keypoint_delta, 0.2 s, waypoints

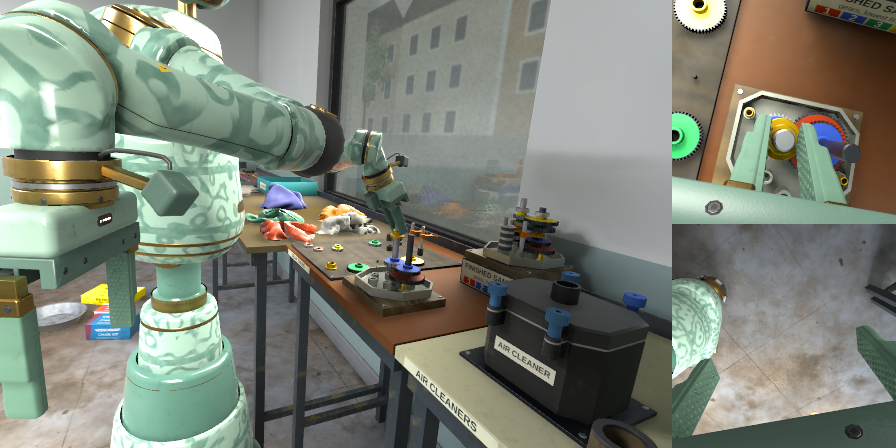R -193 172 270, 0 100 0, 4 0 -100, 110. L 160 188 862, 45 87 21, 42 1 -91, 22. Base. Camera 338, 1 21 98, 100 -6 0

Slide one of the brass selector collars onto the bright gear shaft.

R500500500 L500529500490500519508500480 B500500500
